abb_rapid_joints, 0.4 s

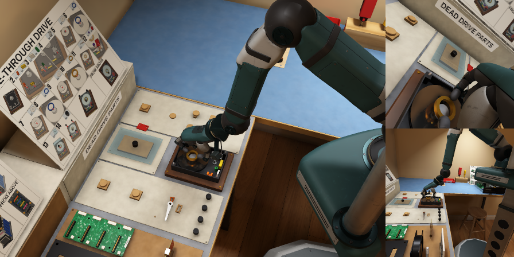R joints -46 53 119 -29 5, 390 368 42, -4 4 -100, 74 67 0, 18, tips 17 23 107, 18 68 108, 6 45 63. Torso joints 740. Base. Camera -340 606 1145, 59 -19 -79, -31 -95 0
MoveAbsJ [-46.1,52.8,119.2,-29.1,5.1], vmax, fine, tool0;
g_MoveTo 18.1;
Set_thumb [17.0,23.4,107.1];
Set_index [17.6,68.3,108.0];
Set_middle [6.3,44.7,62.7];
Set_torso [740.4];
Set_base [0.0,0.0,0.0];

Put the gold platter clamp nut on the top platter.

MoveAbsJ [-46.3,53.8,119.1,-30.7,-0.4], vmax, fine, tool0;
g_MoveTo 3.2;
Set_thumb [16.8,26.2,105.4];
Set_index [17.8,63.7,106.0];
Set_middle [6.4,44.7,62.7];
Set_base [0.2,0.0,0.0];
